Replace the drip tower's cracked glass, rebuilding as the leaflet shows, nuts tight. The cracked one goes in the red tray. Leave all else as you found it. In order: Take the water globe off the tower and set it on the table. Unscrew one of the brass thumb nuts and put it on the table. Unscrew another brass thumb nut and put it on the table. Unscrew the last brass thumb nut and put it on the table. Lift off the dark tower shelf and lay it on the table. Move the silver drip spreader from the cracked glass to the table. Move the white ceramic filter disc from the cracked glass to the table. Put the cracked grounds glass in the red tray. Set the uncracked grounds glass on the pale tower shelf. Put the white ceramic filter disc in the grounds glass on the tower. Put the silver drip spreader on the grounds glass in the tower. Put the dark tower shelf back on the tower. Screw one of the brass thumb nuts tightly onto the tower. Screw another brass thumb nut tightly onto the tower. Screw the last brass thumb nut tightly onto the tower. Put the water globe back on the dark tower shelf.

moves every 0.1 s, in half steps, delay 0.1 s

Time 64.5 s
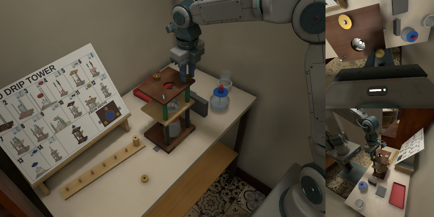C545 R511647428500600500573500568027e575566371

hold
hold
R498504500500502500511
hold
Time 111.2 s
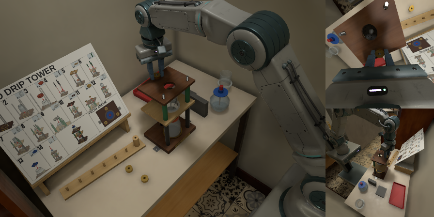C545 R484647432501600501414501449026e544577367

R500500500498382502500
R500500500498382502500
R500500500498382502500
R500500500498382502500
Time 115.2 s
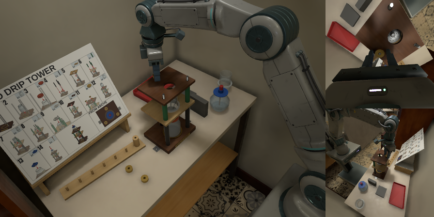C545 R484647432500600500502500400037e551577375

R502500500500618500500
R502500500500618500500
R500500500500618500500
R500500500500618500500
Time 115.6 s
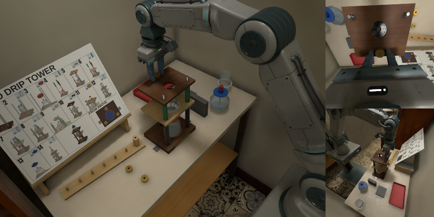C545 R484647432500600500428500431037e548577371

R500500500500618500500
R500500500498618500500
R500500500498618500500
R500500500498616498500
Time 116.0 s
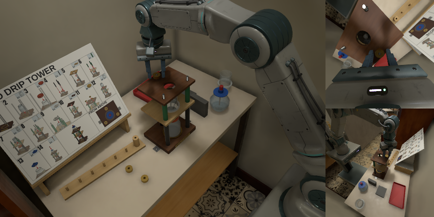C545 R484647432500600500400500507037e545577368

R500500500500616498500
R500500500500618498500
R500500500500618500500
R500498500500618500500
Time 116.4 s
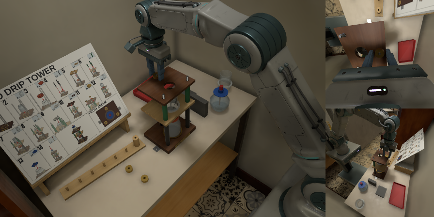C545 R484647432500600500437500578037e541578365

R500498500500618500500
R500500500500618498500
R500502500498618498500
R500500500500598498500
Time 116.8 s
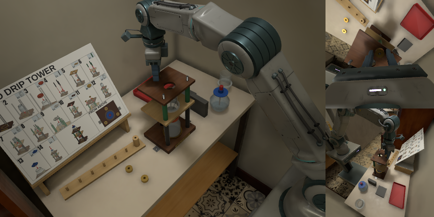C545 R484647432500600500515500599037e537578362

R500500500500568500500
R500498500500548500500
R500500500500540500500
R500500500500540500500
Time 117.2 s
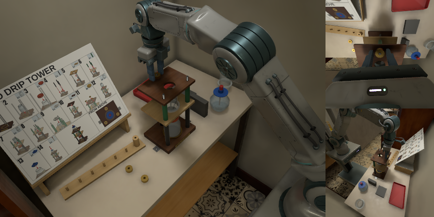C545 R484647432500600500565500576037e535579360

R502502500498538500500e466518480
R502502502500528500500e459522475
hold
hold
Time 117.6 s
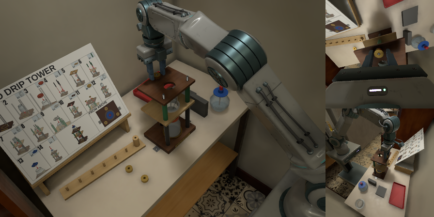C545 R484647433500600500582500558037e530582357

R504498500500500500500
R500500500500500500463
hold
hold
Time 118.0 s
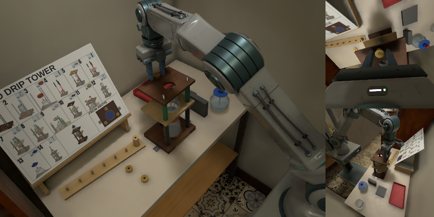C545 R484647432500600500583500556035e529582356

hold
R500500500500498500500
R500500500500468500500
R500500500500426500500
R500500500500398500500
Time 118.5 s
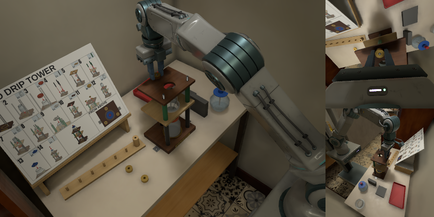C545 R484647432500600500578500563027e529582357

R500500500500390502500
R500500500500390502500
R500500500500388502500
R500500500500388502500
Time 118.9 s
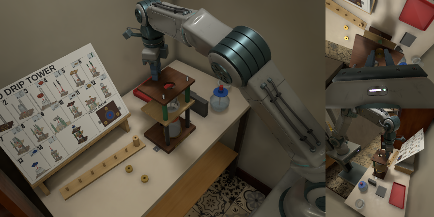C545 R484647432501600500515500599027e533580359

R500500500500388502500
R500500500500390502500
R500500500500388502500
R500500500500388502500
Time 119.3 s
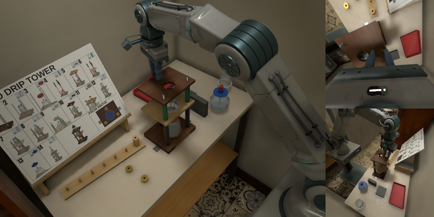C545 R484647432501600500441500581027e537579362

R500500500500388504500
R500500500500390504500
R500500500500390502500
R500500500500388502500
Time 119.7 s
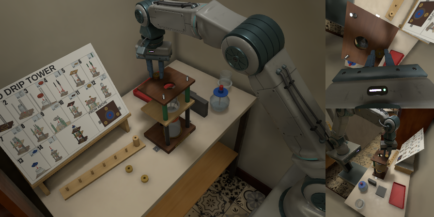C545 R484647432501600500401501515027e540578365

R500500500500388502500
R500500500500388502500
R500500500500388504500
R500498500500388504500
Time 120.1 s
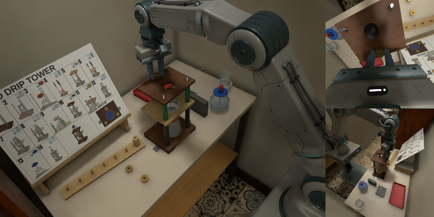C545 R484647432501600500419501441027e544577368

R500498500500388502500
R500498500498390502500
R500496500498390502500
R500496500498388502500
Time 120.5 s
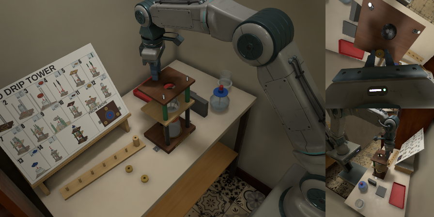C545 R484647432501600501485501401027e547577371

R500496500498388502500
R500494500498388502500
R500494500498388502500
R500492500498388502500
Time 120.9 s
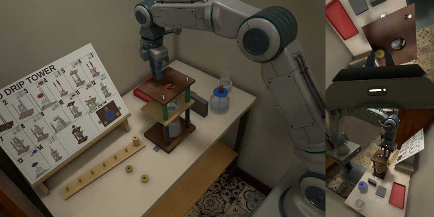C545 R484647432500600501559500419027e550577374

R500492500498390500500e509502511
R500496500500390500500
R498500500500390500500
R500498498500420500500
